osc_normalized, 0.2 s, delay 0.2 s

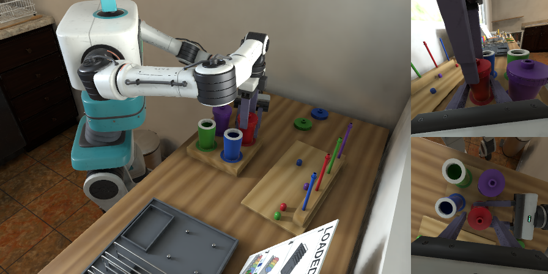R 477 -149 981, 0 0 -100, 55 84 0, 78. L 475 -154 924, -36 -88 -31, -93 38 0, 55. Base. Camera 194 -978 1578, 13 77 -62, 99 -16 1

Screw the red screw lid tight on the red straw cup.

[0.000, 0.000, 0.000, -0.001, 0.001, 0.449, -0.22, 0.000, 0.000, 0.000, 0.000, 0.000, 0.000, 0.29, 0.000, 0.000, 0.000]
